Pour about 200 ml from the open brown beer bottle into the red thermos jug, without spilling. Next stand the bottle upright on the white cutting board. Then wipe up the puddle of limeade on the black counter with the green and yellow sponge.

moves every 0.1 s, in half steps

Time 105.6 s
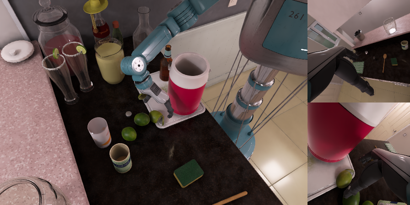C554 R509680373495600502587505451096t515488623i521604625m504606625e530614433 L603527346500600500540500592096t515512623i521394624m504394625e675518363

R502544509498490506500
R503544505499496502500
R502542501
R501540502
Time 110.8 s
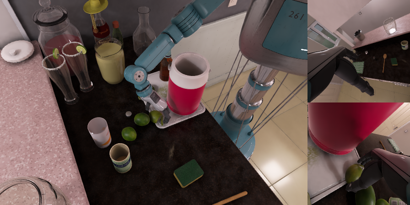C554 R508694375494600502584506446079t515501625i521594626m504596626e534616428 L603527346500600500540500592096t515512623i521394624m504394625e675518363

R496500501500508500500t500501499i500498499
Rt500497500i500502500m500500499
Rt500503500i500498500m500498500
Rt500501500i500498500
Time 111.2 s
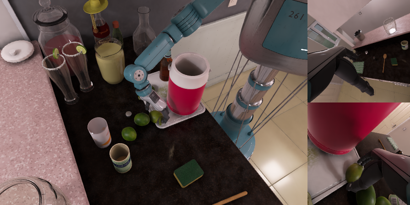C554 R507694375494600502582506443075t515503625i521592626m504592625e534617429 L603527346500600500540500592096t515512623i521394624m504394625e675518363

Rt500507499i500492499m500492500
Rt500499500i500501500m500499500
Rt500504500i500498500m500498500
Rt500502500i500497500m500498500
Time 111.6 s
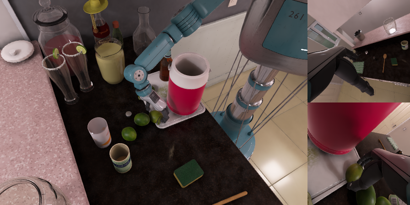C554 R507694375494600502582506443066t515507625i521588626m504588625e534617429 L603527346500600500540500592096t515512623i521394624m504394625e675518363

Rt500504500m500495500
Rt500504500i500495500m500495500
Rt500501500i500499500m499500500
Rt500505500i500496500m500499500
